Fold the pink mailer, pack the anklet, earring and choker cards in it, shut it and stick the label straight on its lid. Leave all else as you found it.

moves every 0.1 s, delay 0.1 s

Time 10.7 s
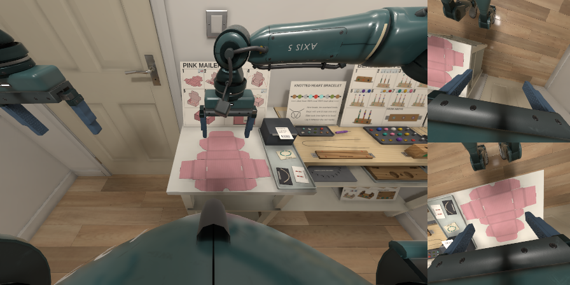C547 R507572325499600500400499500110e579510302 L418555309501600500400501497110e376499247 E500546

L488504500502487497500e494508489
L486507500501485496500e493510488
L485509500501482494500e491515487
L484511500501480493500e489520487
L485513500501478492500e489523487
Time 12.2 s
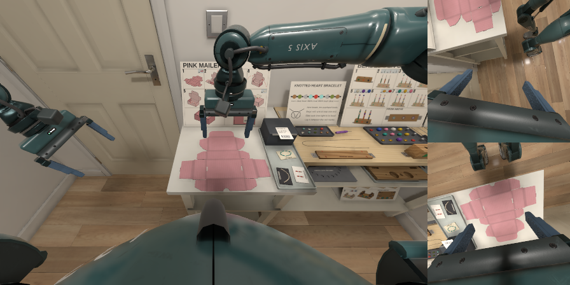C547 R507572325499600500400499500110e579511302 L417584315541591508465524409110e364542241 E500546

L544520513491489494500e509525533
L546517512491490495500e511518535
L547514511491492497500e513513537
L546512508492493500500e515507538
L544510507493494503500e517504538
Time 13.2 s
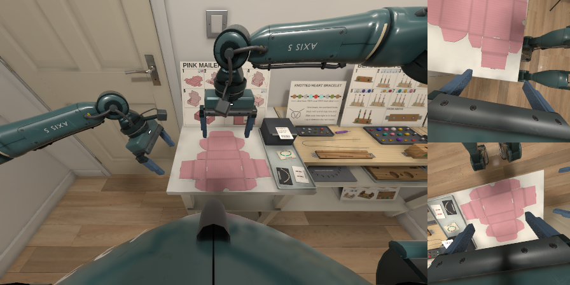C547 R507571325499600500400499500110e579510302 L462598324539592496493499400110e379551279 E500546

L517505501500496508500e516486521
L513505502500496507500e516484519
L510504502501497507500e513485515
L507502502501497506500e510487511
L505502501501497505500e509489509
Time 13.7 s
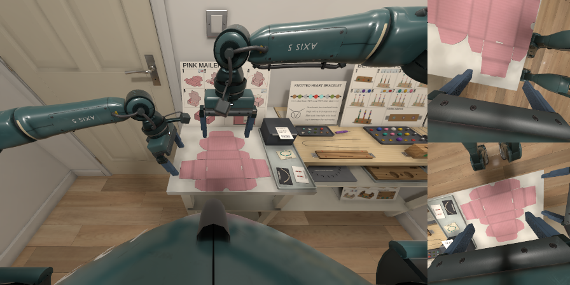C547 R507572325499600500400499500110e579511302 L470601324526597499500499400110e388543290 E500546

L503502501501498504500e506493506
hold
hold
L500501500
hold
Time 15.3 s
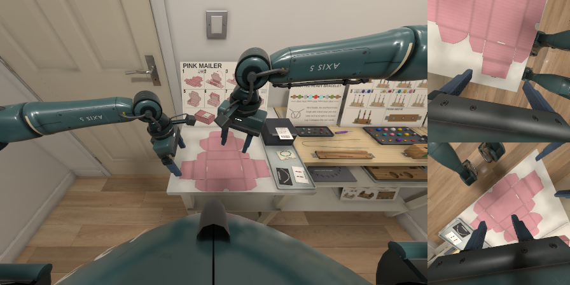C547 R514580320493600500411493546050e589513299 L471602325521598500503500400110e391541293 E500546

R509510494499518502500
R509510494499519502500
R510511493499519503500
R510511493500518503500
R510511494500518502500
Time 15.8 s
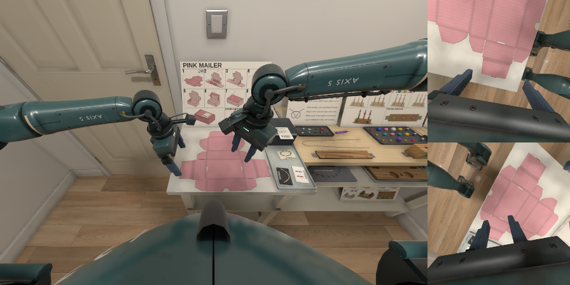C547 R519585317488599502434491574040e597514295 L471601325521598500503500400110e391540293 E500546

R509511494499519502500
R509510494499519503500e511501492
R510510494499518503500
R510510494499518503500
R509511493499519502500
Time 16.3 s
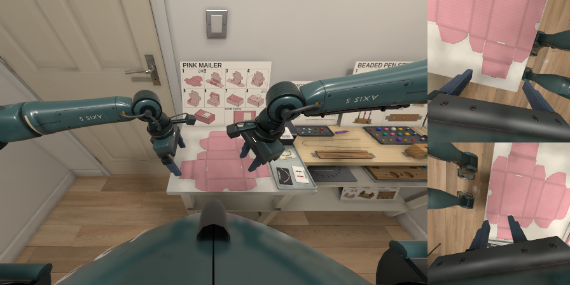C547 R525591314484599506464489593040e603516291 L471601325521598500503500400110e391540293 E500546

R509511494499519502500
R510511494500518502500
R509510494500517502500
R505506496500511502500
hold
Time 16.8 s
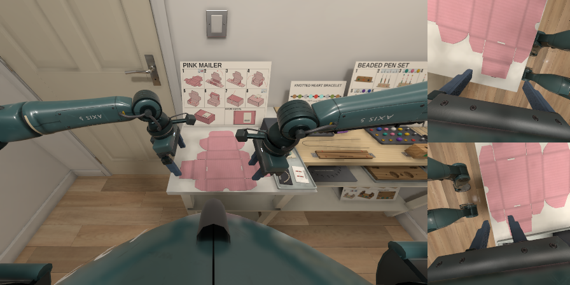C547 R530597310483598510498489599040e608519287 L471601325521598500503500400110e391540293 E500546

hold
R500500500
L501502500500500501500
L504513502500500505500e511500509
L506525504500500509500e521503516
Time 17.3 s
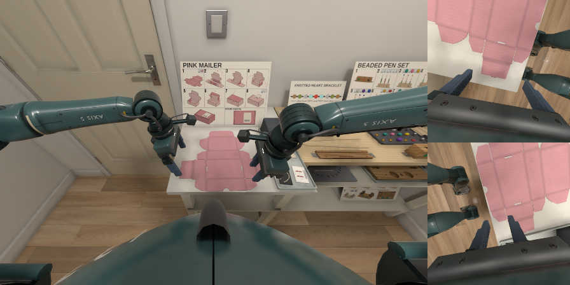C547 R530597310482598511501489599040e609520287 L471602325520598500503500400110e391541293 E500546

L508531504500500511500e525506518
L508530504501500511500e526507517
L506525503501501508500
L503520502500501505500
L501515501500500503500
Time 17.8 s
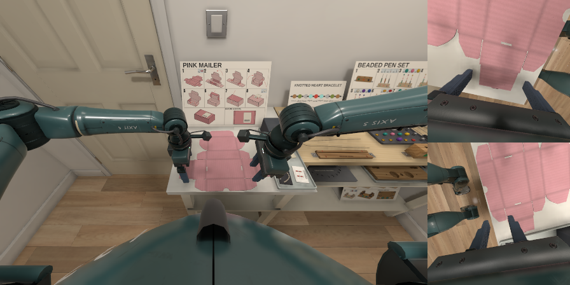C547 R530597310482598511501489599040e609520287 L475617327503600501502501400110e404543302 E500546

L501512500
L500506500
hold
L500505500
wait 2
L500502500
L500500500500500499497
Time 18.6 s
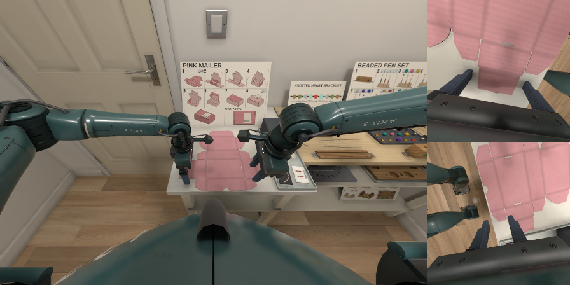C546 R530597310482598511501489599040e609520287 L475620327501600500502500400110e406545303 E500546

hold
L500500500500500500497
hold
L500500500500500500497
hold
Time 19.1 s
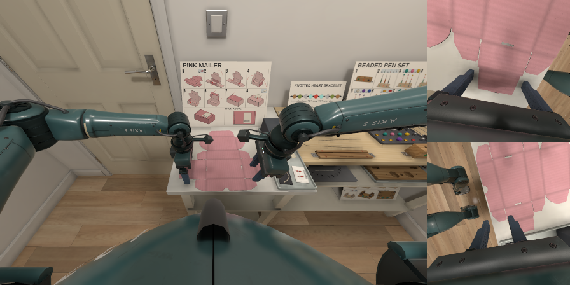C547 R530597310482598511501489599040e609520287 L475620327501600500502500400104e406545303 E500546

L500500500500500500497
hold
L500500500500500500497
hold
L500500500500500500497
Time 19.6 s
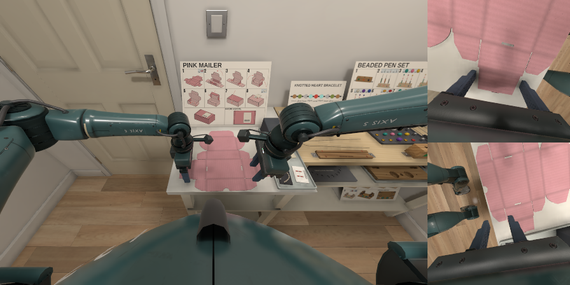C547 R530597310482598511501489599040e609520287 L475620327501600500502500400095e406545303 E500546

hold
L500500500500500500497
hold
L501500500500500500497
hold
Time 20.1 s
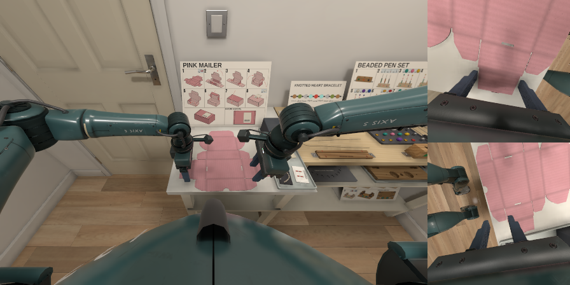C547 R530597310482598511501489599040e609520287 L475620327501600500502500400089e406545303 E500546

L500500500500500500497
hold
L500500500500500500497
hold
L498499500500500500497
L490499497500500500497
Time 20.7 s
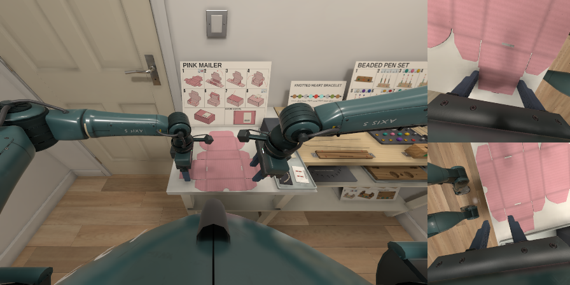C547 R530597310482598511501489599040e609520287 L475620327501600500502500400084e406545303 E500546

L482498495500501500497
L475499493500502500497
L474499493500502500497
L484500495500501500497
L495500498500500500497
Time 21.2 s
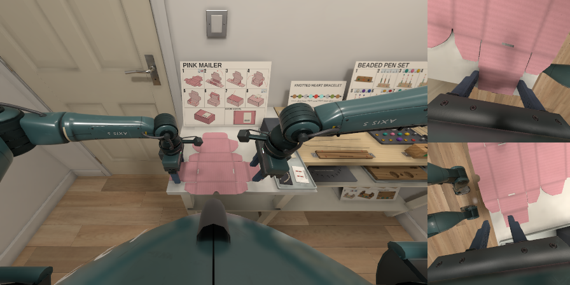C547 R530597310482598511501489599040e609520287 L466619324501600500500500400084e397544297 E500546

L500500500500500500497
L500500500500500500497
L500500500500500500526
hold
hold
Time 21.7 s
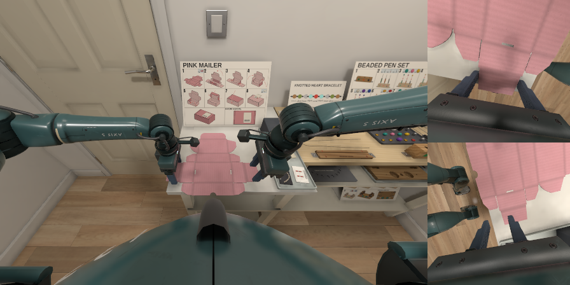C547 R530597310482598511501489599040e609520287 L464619324501600500499500400089e396544297 E500546

hold
hold
hold
L502498501
L511489506500500497500
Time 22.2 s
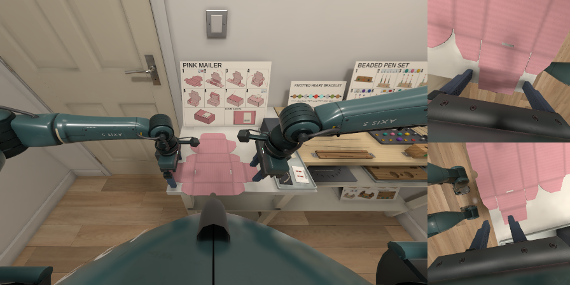C547 R530597310482598511501489599040e609520287 L464619324501600500499500400110e396544297 E500546

R498501499500500499500 L521481512500500494500
R484509496503501497500e478494518 L533485519500500491500
R469517493507501494500 L541494524500500489500
R462520490509501493500 L544500526500500488500
R462520490509501493500 L543501525500500488500
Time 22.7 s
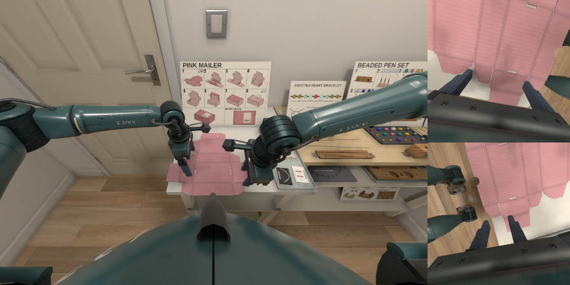C547 R521602308489598517501483598040e599518294 L480613333515599500499500400110e403544301 E500546

R462520490509501493500 L532507519500500491500
R464518491508501494500 L519515512501500494500
R477511494505501497500 L508517505
L502514501
L500508500
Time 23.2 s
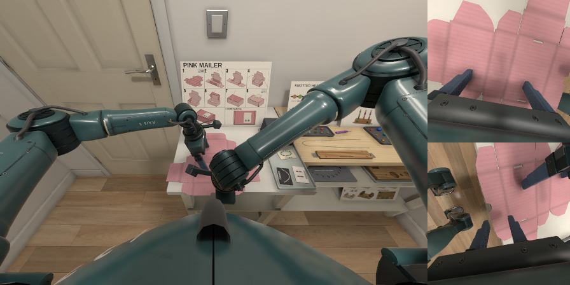C547 R505611303499595530501470595040e569523309 L493619340527596500499500400110e412551305 E500546

R500500500
hold
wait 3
R501500501
hold
R501500501
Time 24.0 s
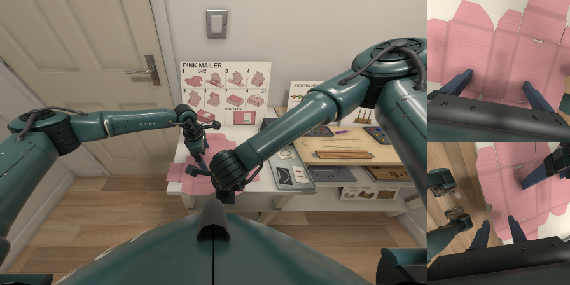C546 R505611303499595530501470595040e569523309 L493619340527596500499500400110e412551305 E500546

hold
hold
R499515501e492507502
R498528502500500499500
R499521506
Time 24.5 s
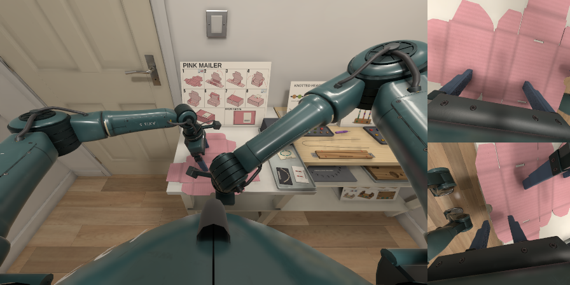C546 R505615304499595530501470595040e568524309 L492619340527596500499500400110e412551305 E500546

R500506510
R500495509
R500490505499500502500
R500487506498500508500
R499487507497500514500
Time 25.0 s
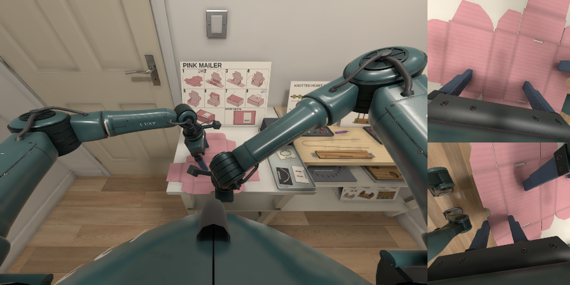C546 R505616307497596528501472596041e568526310 L493619340527596500499500400110e412551305 E500546

R499489508497500514500
R499492507497500512500 L500506499
R499494507497500510500
R500495507497500510500
R500497508497500510500
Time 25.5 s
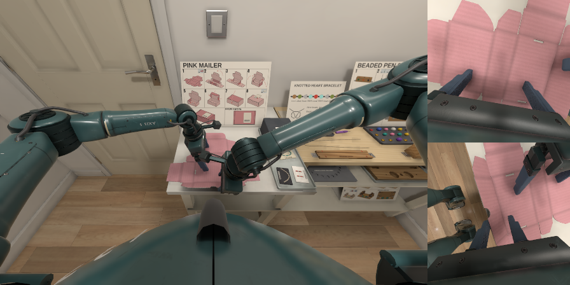C546 R504611310476594522506479598041e584527305 L493619340527596500500500400110e412551305 E500546

R500499508497499509500e519504492
R500500509497499509500e517504492
R500501509497499510500e515504492
R500504510495498512500e517508491
R500507512493497514500e519513490
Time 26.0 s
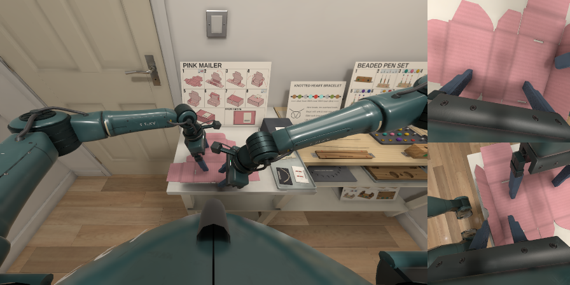C546 R504611313460590516507486599041e594529301 L493619340527596500500500400110e412551305 E500546

R500509510493496516500
R499509507494496517500
R499508505494497517500
R500507504495497515500
R500508503498498510500
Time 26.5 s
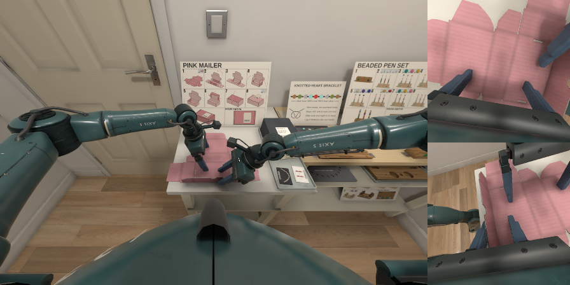C546 R504615317433574501502500600041e604540295 L493619340527596500500500400110e412551305 E500546

R500509501
hold
hold
R500505500 L505497509499500502500
R500506500 L510490520499500505500
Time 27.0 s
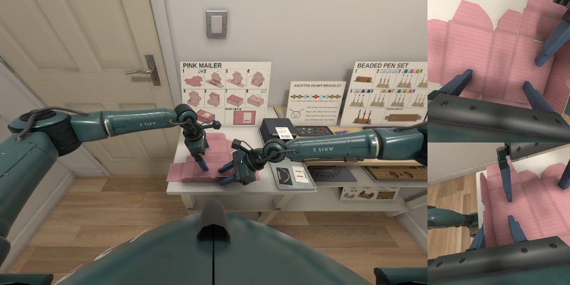C546 R504617317428570500501500600040e607546292 L493619340527596500500500400110e412551305 E500546

L515490532499500507500
R501506499 L517495538499500508500
L518499539499501508500
L517500537499501507500
L514502532499500506500
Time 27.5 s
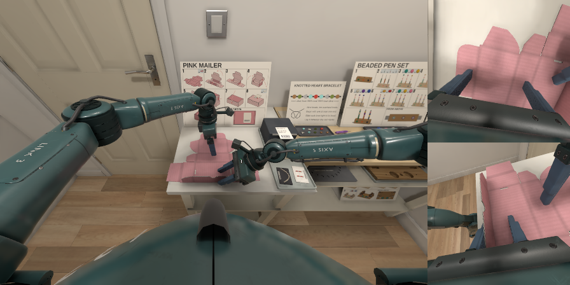C547 R503617318428569501501500600040e607547292 L501616358514599497499497400110e434549311 E500546

L511505525500500505500
L509508518500500504500
L504509510
L501509503
L499507502
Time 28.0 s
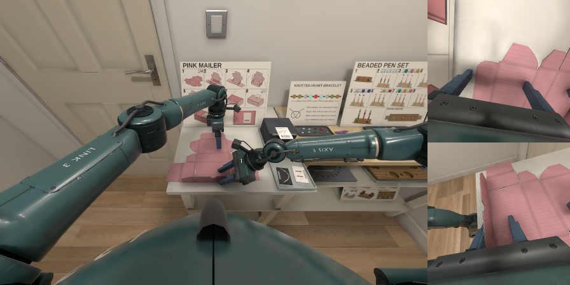C546 R503617318428569501501500600040e606547292 L506619368507600496499496400110e461551308 E500546

hold
hold
hold
L498502499500499500500
L497501497500498500500
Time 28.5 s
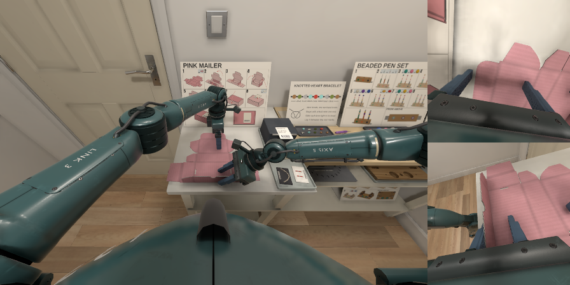C546 R504617318428569501501499600040e607547292 L506619368506600497500497400110e462551308 E500546

L497500495
L499500493499499500500
L500500495
hold
L501496496
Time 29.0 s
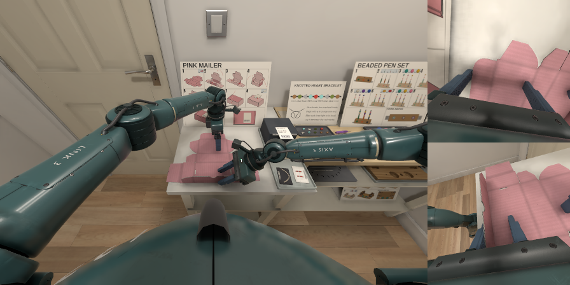C547 R504617318428569501501500600040e607547292 L505619366506600498502498400110e455551309 E500546

L501491495
L501489494
L501490493
L501491494
L500492497
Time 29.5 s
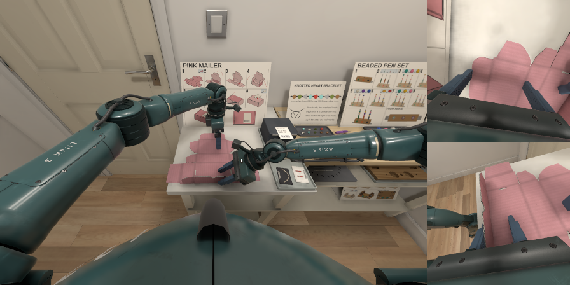C546 R504617318428569501501499600040e607547292 L505614364506600497502497400110e451548311 E500546

L500498506
L500505516
L501514513
L500518505
L499511498
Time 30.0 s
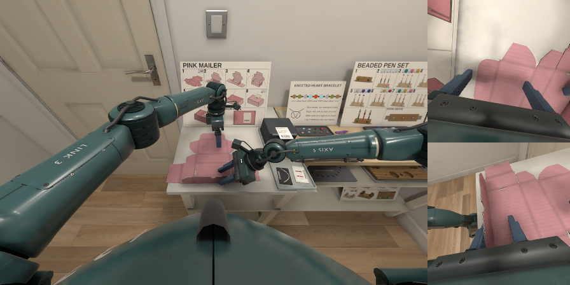C546 R503617318428569501501500600040e607547292 L505617367507600496502496400110e457549309 E500546

L500501494
L500493493
L500490494
L500490493
L501492492
